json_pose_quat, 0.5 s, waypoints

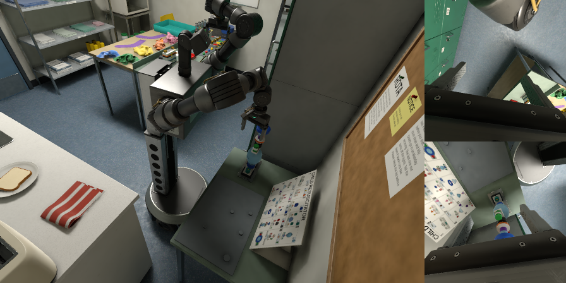R 451 -90 1145, 1 1 -100, -94 34 -1, 94. L 75 380 1362, -6 14 -99, -99 -12 4, 110. Base. Camera 484 -893 1807, -19 69 -69, 93 35 9
{"right": {"position": [0.451, -0.090, 1.145], "rotation": [0.006, -0.576, 0.817, 0.001], "gripper": 0.094}, "left": {"position": [0.075, 0.380, 1.362], "rotation": [0.035, -0.744, 0.664, 0.070], "gripper": 0.110}, "base": [0.000, 0.000, 0.000]}

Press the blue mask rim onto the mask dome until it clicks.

{"right": {"position": [0.447, -0.101, 1.145], "rotation": [0.003, -0.576, 0.817, 0.000]}, "left": {"position": [0.075, 0.380, 1.361]}}
